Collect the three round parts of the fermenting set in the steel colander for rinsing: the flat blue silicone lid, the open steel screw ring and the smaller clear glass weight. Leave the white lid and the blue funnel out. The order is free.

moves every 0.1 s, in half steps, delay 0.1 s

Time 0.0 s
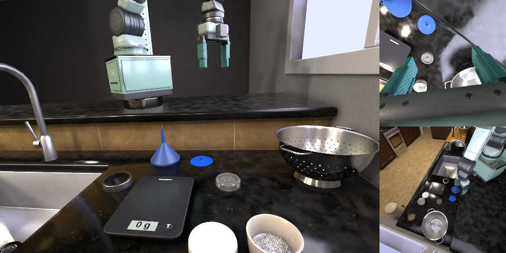C516 R522500416500600500581500559094e483376445

hold
R495506497498492498500
R486518492495478497500
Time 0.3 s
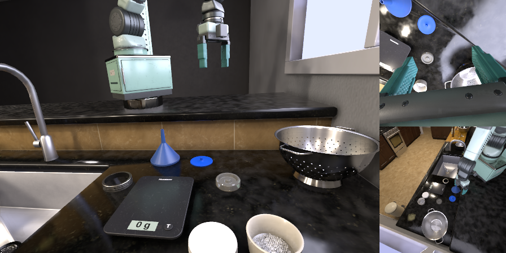C516 R522500416500600500580500559094e483376445

R479534487493468495500
R477546486493464493489
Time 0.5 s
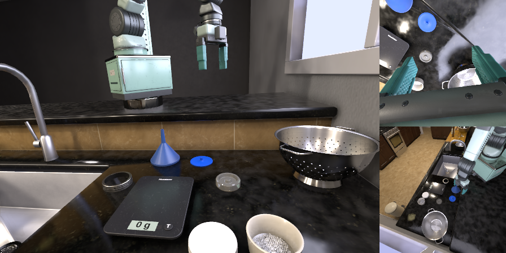C516 R521503415501600498575500567094e482377444

R475556486492462491500
R475562486494462491473
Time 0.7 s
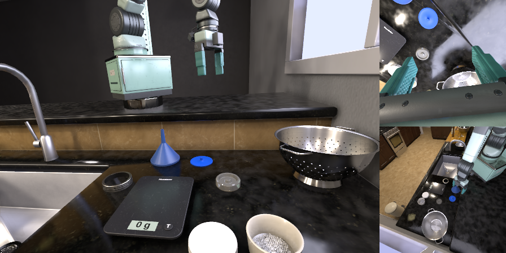C516 R518508413505600496565500576094e482378441

R477564486494462491500
R479564486494464491478
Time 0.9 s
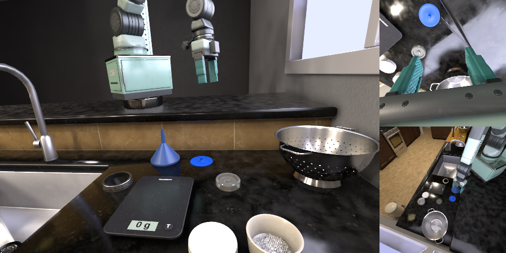C516 R516514412508600495554500584067e482381437

R479564487496464489500
R477566488496462489481
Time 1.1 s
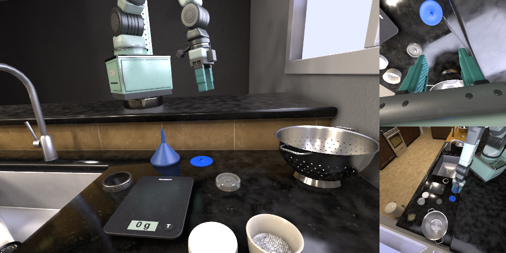C516 R514521411513599494543500590051e482385431

R477566488496462491500
R477568488496464491500
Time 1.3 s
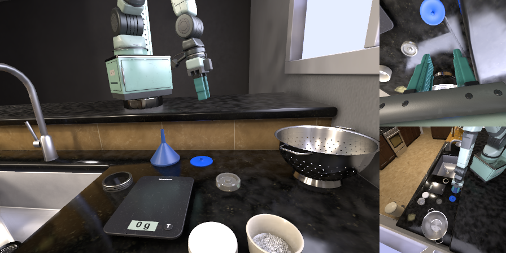C516 R511528409517598495530500595034e481390425

R479570487498464488500
R480570489498462488500
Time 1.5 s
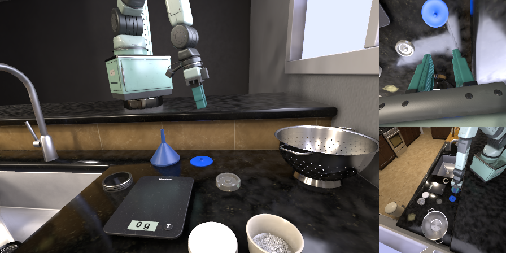C516 R509535408521598496517500598034e480396419

R480572489500462490500
R478574492500464490500
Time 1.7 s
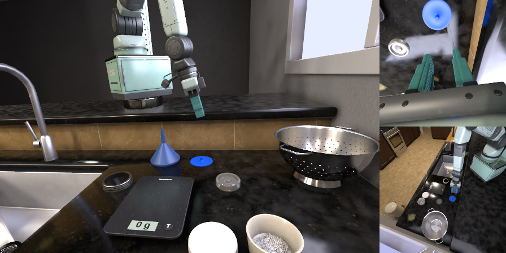C516 R507542407525597499503500600034e478404412

R480576491500464490500
R482574493500466490500
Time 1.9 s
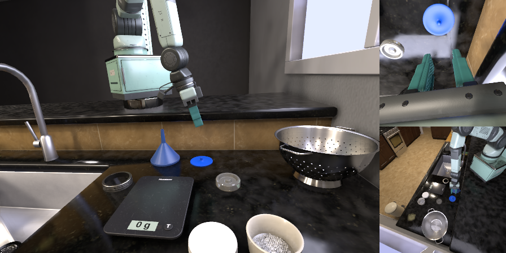C516 R505550406529596503491500600034e474412406

R486566492501472492500
R495552497501482494500
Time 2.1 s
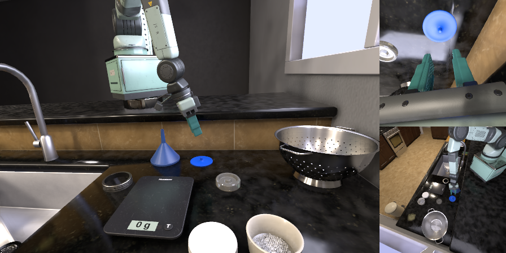C516 R503558405532595507479500598034e469420400

R500534498502490498500
hold
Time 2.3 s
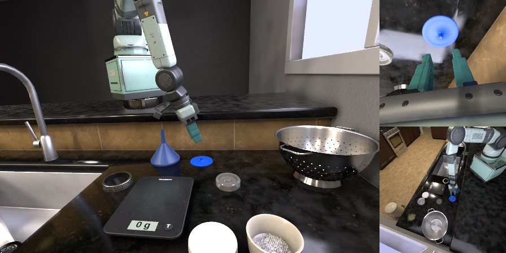C516 R503563405533594509473500596034e466427397

hold
R500502500
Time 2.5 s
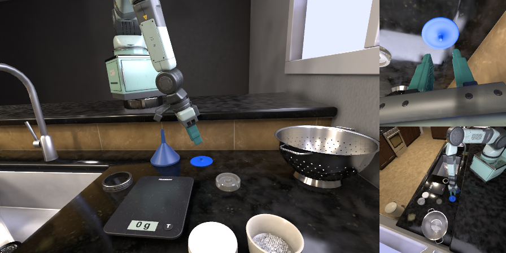C516 R503564405533594510472500596034e464429396

R504520501
R509540502
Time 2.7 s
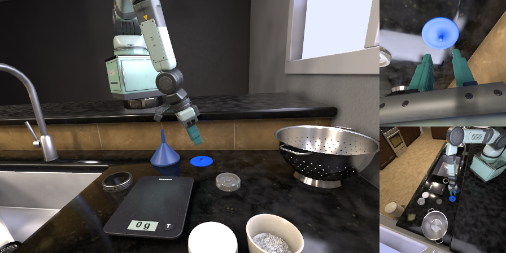C516 R503564405533594510472500596034e464429396

R513554502
R517560503
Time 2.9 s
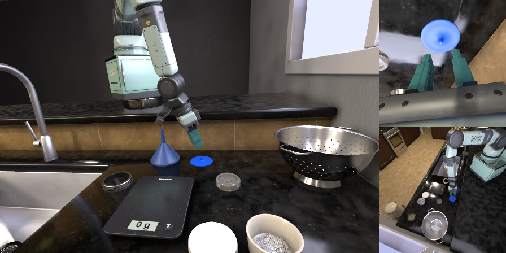C516 R504569405533594510472500596034e466433396

R515552503
R513544504
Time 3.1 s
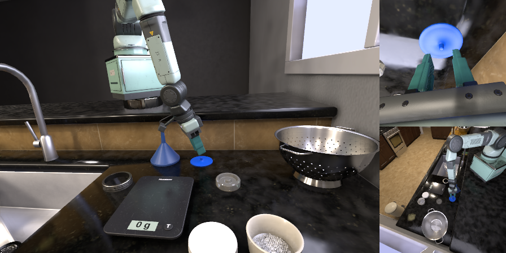C516 R506575406533594510472499596034e468439396

R510530500
R509522502
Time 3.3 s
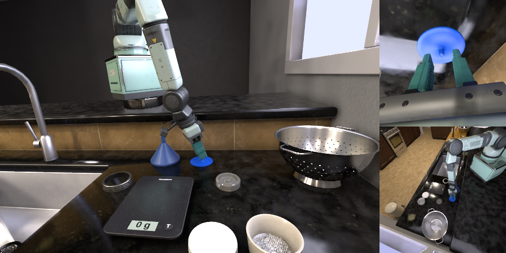C516 R507579406533594510472499596034e469444396

R504510501
hold
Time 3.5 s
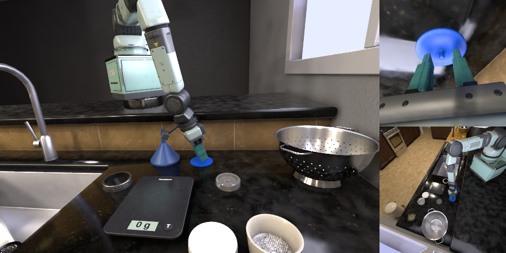C516 R508581406533594510472499596034e470446397

hold
hold
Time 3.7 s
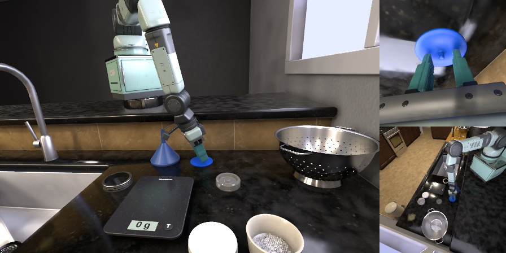C516 R508581406533594510472500596034e470447397

R500500500500500500466
hold
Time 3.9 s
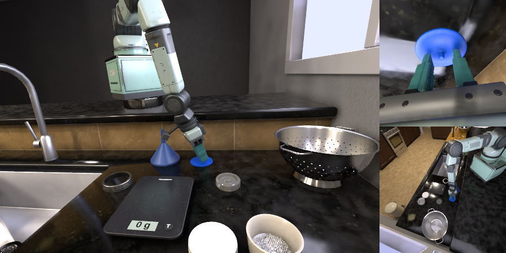C516 R508581406533594510472500596034e470447397

hold
hold
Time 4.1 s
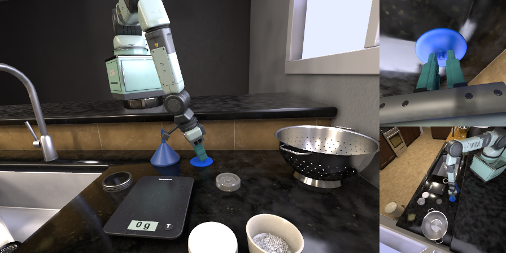C516 R508581406533594510472500596010e470447397

hold
hold
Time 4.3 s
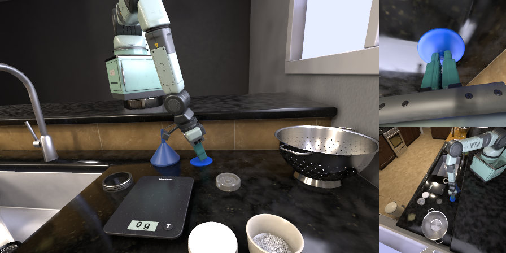C516 R508581406533594510472500596007e470447397

hold
hold
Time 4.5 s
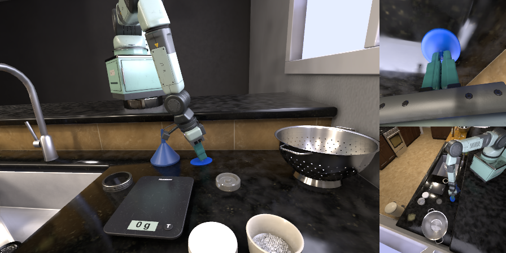C516 R508581406533594510472500596006e470447397

hold
R508476497
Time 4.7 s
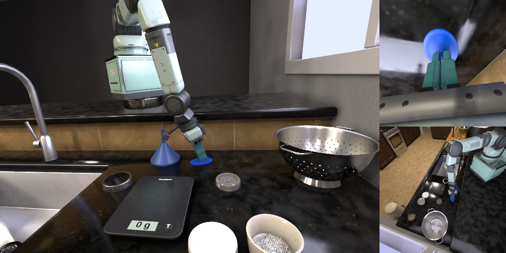C516 R508581406533594510472500596005e470447397

R517450493500502498500
R536428483499510496500
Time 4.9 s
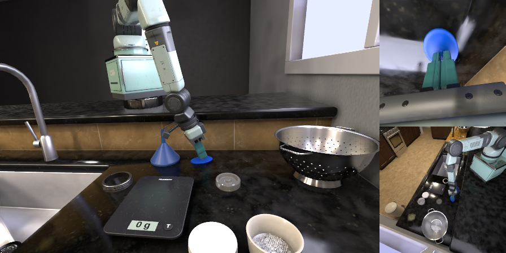C516 R509578406533594510473500596005e470445397

R553422478502520491500
R570418469502526489500
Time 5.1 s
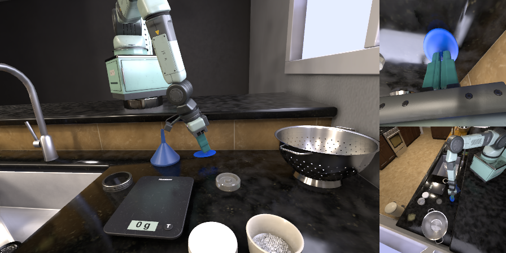C516 R513571404535593508477500597005e470439397

R577424466502528489500
R585430464502530489500
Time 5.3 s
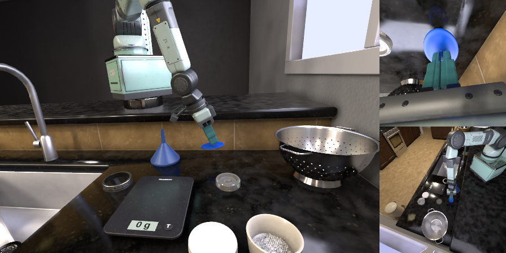C516 R520562401539592505486500599005e470433398

R590432459500530488500
R594438456500530488500
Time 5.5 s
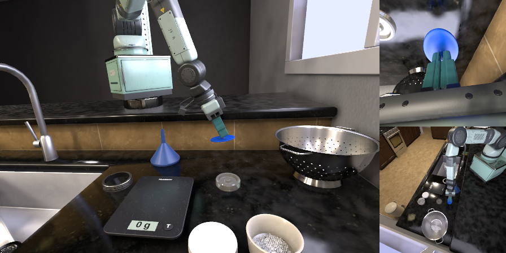C516 R529555397543590501497500600005e471428399

R596442456500530488500
R598448456498530488500
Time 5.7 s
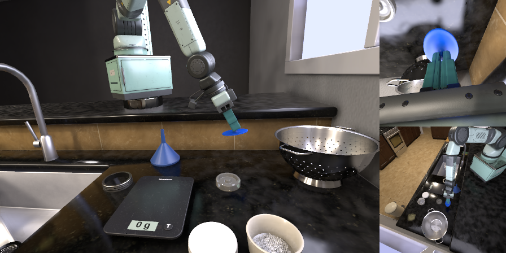C516 R539549392546589497508500600005e474425401

R596452456496528489500
R598458456496528489500
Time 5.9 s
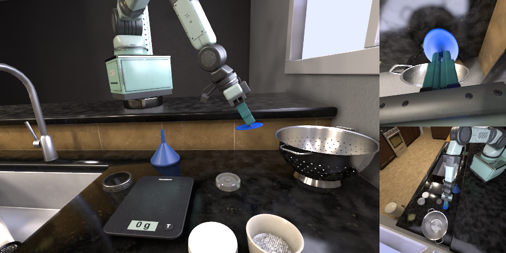C516 R549544388549587491518500598005e479423404

R603462451496530489500
R603474451496530489500
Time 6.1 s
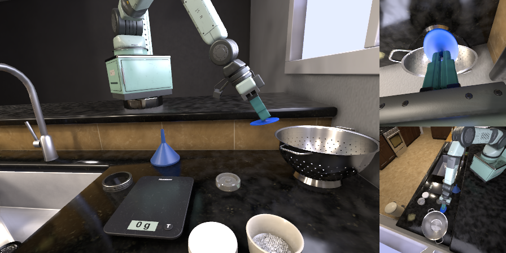C516 R559540383551584485528500596005e484422408

R601486451496530489500
R597506454494530489500
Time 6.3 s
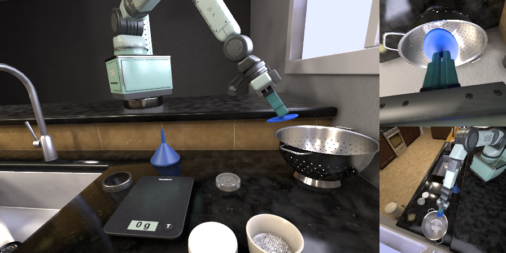C516 R569537378553582479538500592005e491424413

R593522454494528489500
R573544464494524491500
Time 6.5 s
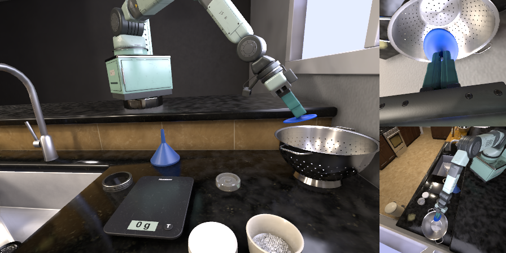C516 R580538373553580471548500588005e498430417

R544556476495520493500
R524558489495514497500
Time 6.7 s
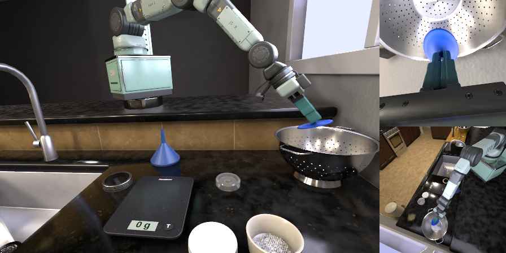C516 R586543370553578466555499584005e504440422

R511548494
R502530498
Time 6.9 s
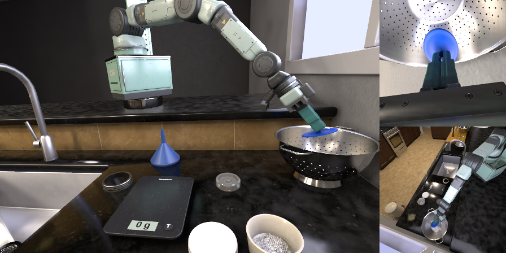C516 R589548369552577463558500581005e507449426

hold
hold
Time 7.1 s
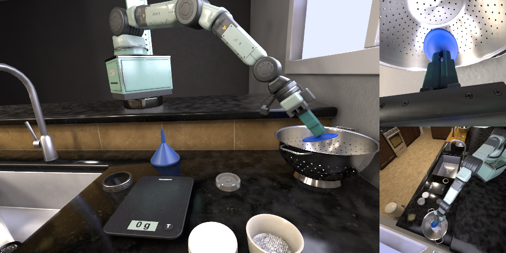C516 R589551369552577462558500581005e507453427

hold
hold
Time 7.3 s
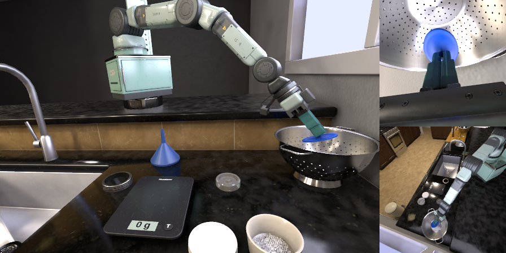C516 R589551369552577463558500581005e507453427

R498528498
R498554498
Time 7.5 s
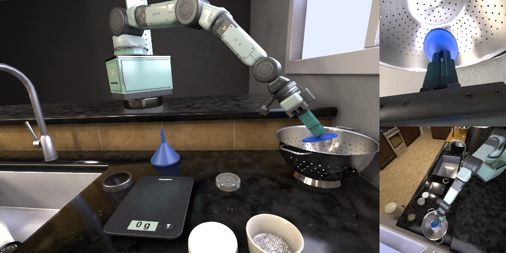C516 R589551369552577462558500581005e507453427

R498570498
R500560498
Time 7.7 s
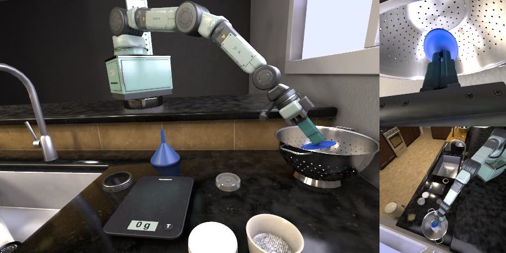C516 R589558369552577463558500581005e506459427

R498548498
R500534500
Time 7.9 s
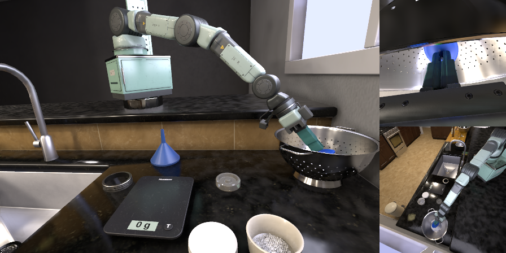C516 R588564369552577463558500581005e505468428

R500518500
hold
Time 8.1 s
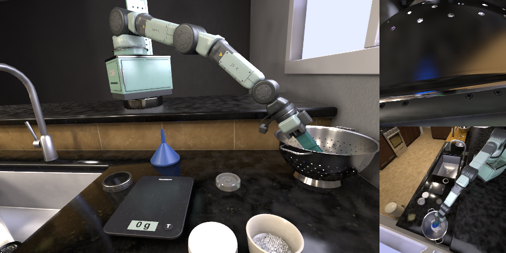C516 R588567368552577463558500581005e503475429

hold
R500500500500500500517
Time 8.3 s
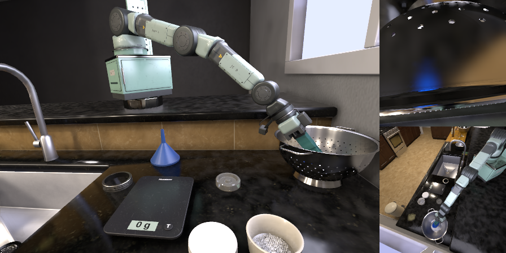C516 R588567368552577463558500581005e503476430

hold
R500500500
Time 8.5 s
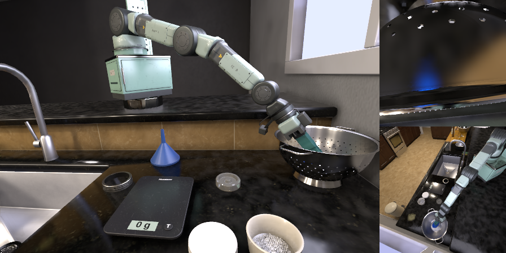C516 R588567368552577463558500581005e503476430

hold
hold
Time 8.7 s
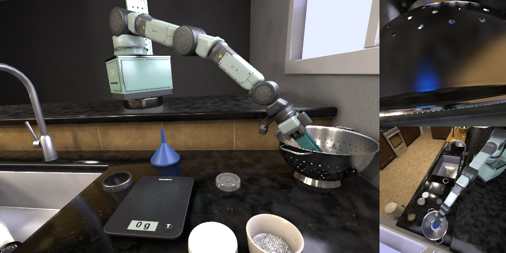C516 R588567368552577463558500581022e503476430

hold
hold
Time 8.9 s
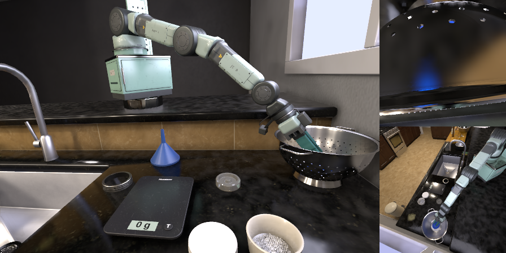C516 R588567368552577463558500581022e503476430

hold
R496474501
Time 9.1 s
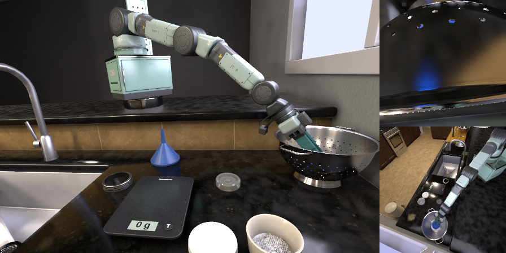C516 R588567368552577463558500581022e503476430

R490446502
R472418501
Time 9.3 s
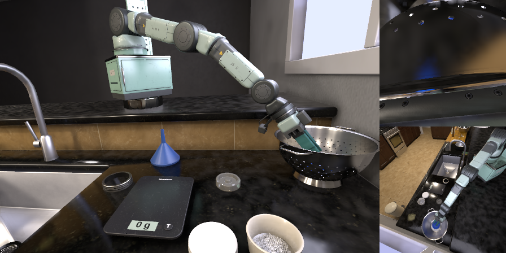C516 R588564369552577462558500581022e504473429

R446418506503502504500
R422424508503504506500
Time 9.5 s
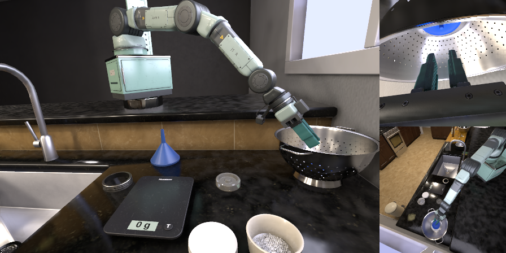C516 R584556369552577462558500581022e506458426

R405438513505504505500
R391458516505504505500
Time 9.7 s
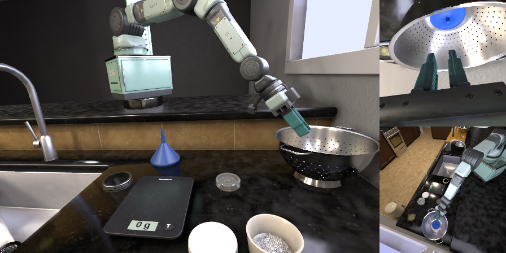C516 R576548370550578462560500580022e506443424

R385468515505502505500
R385482515505502505500
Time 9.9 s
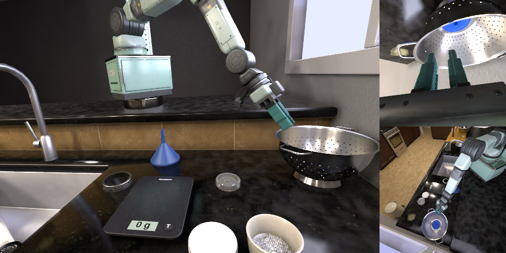C516 R564544372549579463561500580022e502431422

R384490513503502506503
R385498515503504506500
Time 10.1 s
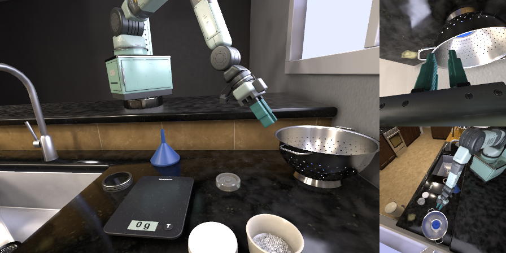C516 R553542373547580464561500579022e498424419

R381502516505504505504
R381506514505504505500
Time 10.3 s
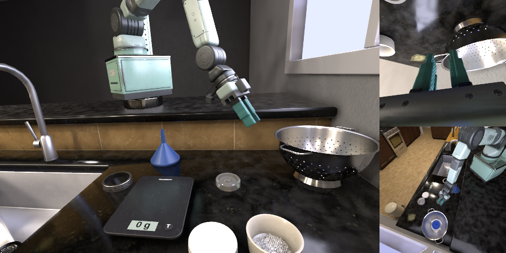C516 R540542375545582464562500578027e493419417

R384510513505502505500
R383514515505502505500
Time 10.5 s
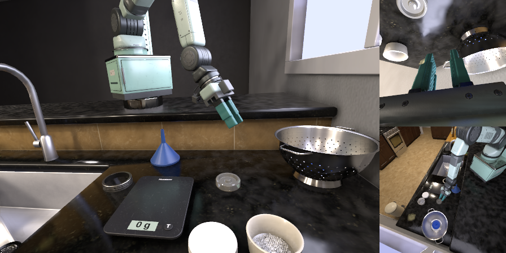C516 R528543376543583465563500577027e488416413

R383516515505504505504
R381518514503504506500e457500473
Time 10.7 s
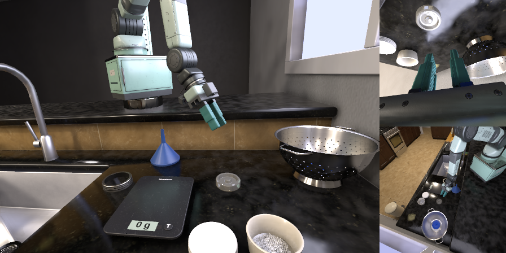C516 R516544378542584466564500577031e483414410

R382520513503504506500
R385524515505504505500
